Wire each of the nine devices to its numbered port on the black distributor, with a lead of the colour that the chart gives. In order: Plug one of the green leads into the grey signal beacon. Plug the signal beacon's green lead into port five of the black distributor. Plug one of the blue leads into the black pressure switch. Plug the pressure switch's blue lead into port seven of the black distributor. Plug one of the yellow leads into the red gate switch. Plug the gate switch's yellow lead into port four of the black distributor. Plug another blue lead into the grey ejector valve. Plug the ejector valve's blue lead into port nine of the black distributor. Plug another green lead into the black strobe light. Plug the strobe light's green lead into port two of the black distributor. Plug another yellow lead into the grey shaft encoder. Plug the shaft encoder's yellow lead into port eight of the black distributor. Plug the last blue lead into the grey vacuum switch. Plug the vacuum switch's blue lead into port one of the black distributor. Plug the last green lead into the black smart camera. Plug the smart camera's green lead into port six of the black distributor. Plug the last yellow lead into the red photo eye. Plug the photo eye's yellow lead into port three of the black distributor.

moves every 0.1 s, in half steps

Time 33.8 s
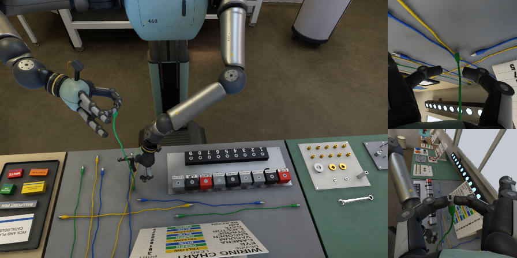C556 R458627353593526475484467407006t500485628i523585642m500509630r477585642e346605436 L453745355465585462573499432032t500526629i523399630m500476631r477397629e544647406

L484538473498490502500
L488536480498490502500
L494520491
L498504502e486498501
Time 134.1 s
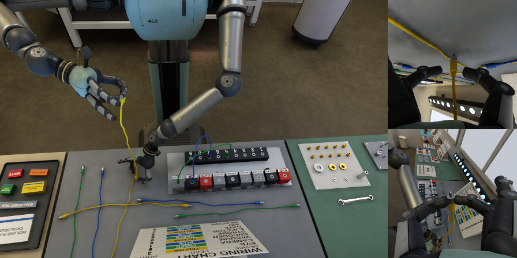C556 R460628365593526475484467407006t500486628i523579645m500509631r477581644e342606444 L449757358456578456571501430032t500526629i523397629m500476631r477398629e543658412

L495516495492500510500
hold
hold
L502498502498500500500t500498500m500502500
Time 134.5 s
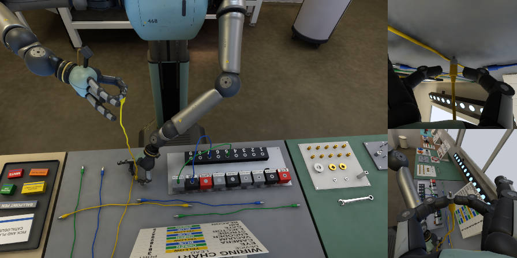C556 R460628365593526475484467407006t500486628i523579645m500509631r477581644e342606444 L449758358454576454571501430032t500526629i523397629m500476631r477398629e542660414

L502498502t500495500m500505500
Lt500495500
Lm500505500
Lt500497500m500505500
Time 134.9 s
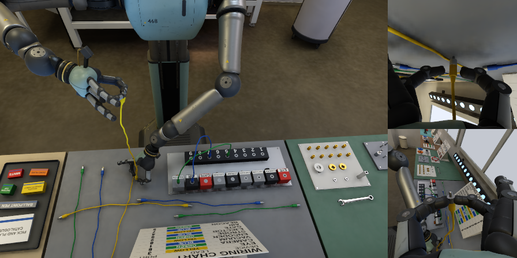C556 R460628365593526475484467407006t500486628i523579645m500509631r477581644e342606444 L449758358454576454571500430023t500522629i523397629m500481631r477398629e543660414

Lm500505500
Lt500497500m500505500
Lt500497500m500505500
Lt500496500m500505500
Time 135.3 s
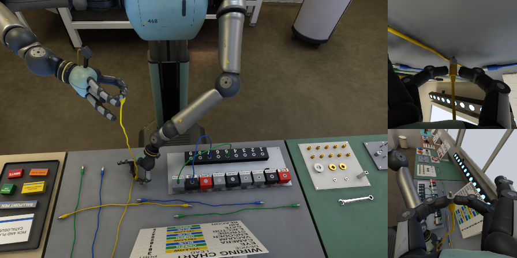C556 R460628365593526475484467407006t500486628i523579645m500509631r477581644e342606444 L449758358454576454571500430015t500519629i523397629m500487631r477398629e543660414

Lt500496500m500505500
Lt500496500m500505500
Lt500500499m500501500
Lt500494496i500503502m500510494r500502502
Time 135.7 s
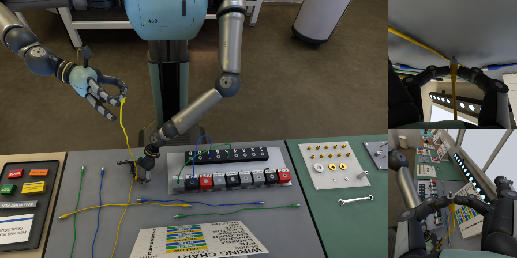C556 R460628365593526475484467407006t500486628i523579645m500509631r477581644e342606444 L449758358454576454571500430010t500517630i523397629m500489631r477398629e543660414

Lt500488492i500506505m500519486r500504504
Lt500483488i500506505m500525479r500506505
Lt500484490i500506505m500524481r500506505
Lt500483490i500506505m500526481r500506505
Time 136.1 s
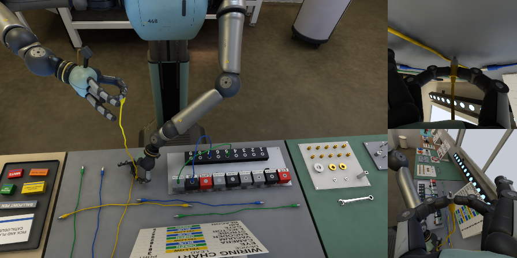C556 R460628365593526475484467407006t500486628i523579645m500509631r477581644e342606444 L449758358454576454571500430007t500515628i523404634m500491630r477404634e543660414

Li500507505r500507505
Li500507504m500526480
Li500507504r500506504
Li500507504r500507504
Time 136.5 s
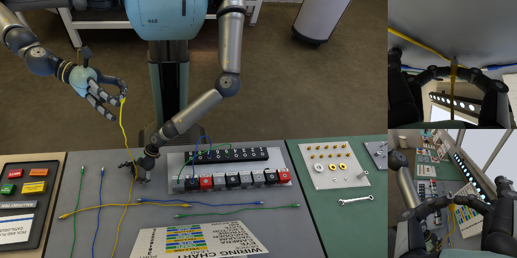C556 R460628365593526475484467407006t500486628i523579645m500509631r477581644e342606444 L449758358454576454571500430007t500515628i523412640m500491631r477411639e543660414

Li500507504r500507504
L503498504i500507504e495494495
Li500507504r500505503
hold
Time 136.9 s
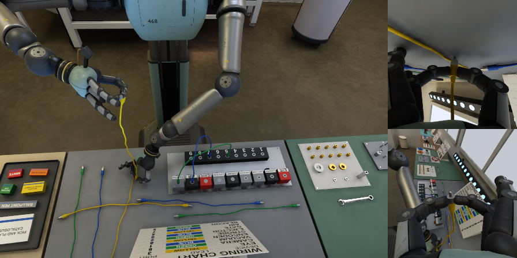C556 R460628365593526475484467407006t500486628i523579645m500509631r477581644e342606444 L449758358453576454571501430007t500515628i523417643m500491631r477417643e542660413

hold
hold
R498474500500494498500 L503456495500504498500
R494452499499490496500 L502414491502508498500
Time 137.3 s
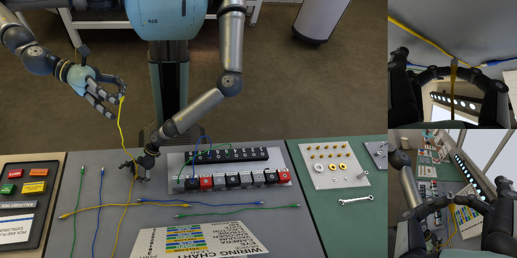C556 R459624365594525477486466407006t500486628i523579645m500509631r477581644e343606444 L449752357453576455570501428007t500515629i523420645m500491631r477419644e544658412

R493440497499488496500 L502394489502510498500
R494442499499486496500 L503396493504510497500
R492442500499486494500 L501394494504512499500e521436471
R492442500501488494500 L500396492504512499500e517434474
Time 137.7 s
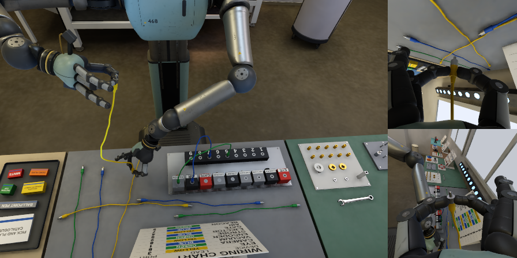C556 R457612364597521486494467406006t500486628i523579645m500509631r477581644e343604442 L449730355451578461564501423007t500515629i523421645m500491631r477419644e552645406

R492442500499488494500 L500396492502510498500e512436477
R492444500499488496500 L502396491502510498500
R496444499499488496500 L502396491504510497500
R502446500501488496500 L505398493504510497500
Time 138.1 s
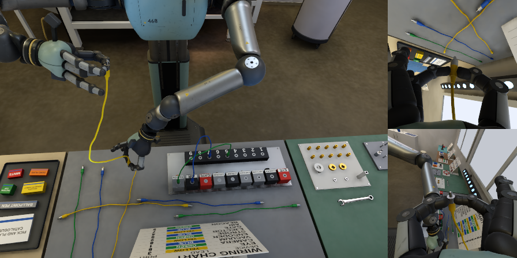C556 R455600364598518495502467406006t500486628i523579645m500509631r477581644e345601439 L449708353450579466558502418007t500515629i523421645m500491631r477419644e555631402

R510452498499490494500e514480477 L511406492504510497500
R516458499499490496500e515478474 L522414489504510497500
R522462500499492496500e517484472 L539428490504510497500
R533468500499494496500e516490470 L557442489502510498500
